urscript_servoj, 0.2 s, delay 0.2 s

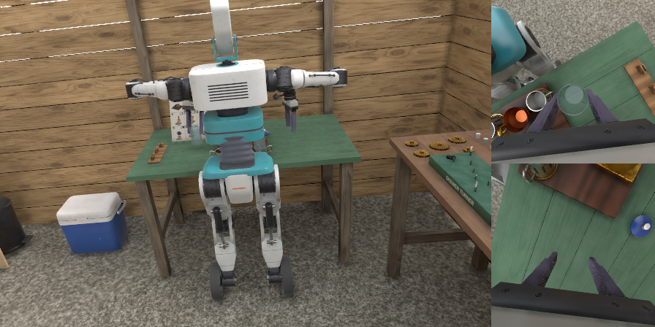R joints 67 67 -83 118 -105 82 -54, 380 -299 839, 0 0 -100, 97 26 0, 76. L joints 82 57 -90 135 94 -97 57, 254 226 911, -23 10 -97, 37 93 1, 63. Torso joints 374. Base. Camera -1606 -115 1619, 89 4 -45, 0 -100 -10
servoj([1.1710, 1.1658, -1.4512, 2.0556, -1.8299, 1.4261, -0.9346]) # right
rq_move(104) # right
servoj([1.4310, 0.9893, -1.5699, 2.3588, 1.6472, -1.6910, 0.9994]) # left
rq_move(130) # left
set_torso([0.374])
set_base([0.000, 0.000, 0.0000])

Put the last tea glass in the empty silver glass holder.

servoj([1.4133, 0.4765, -1.6279, 2.3298, 1.5888, -1.7238, 0.9588]) # left
rq_move(142) # left
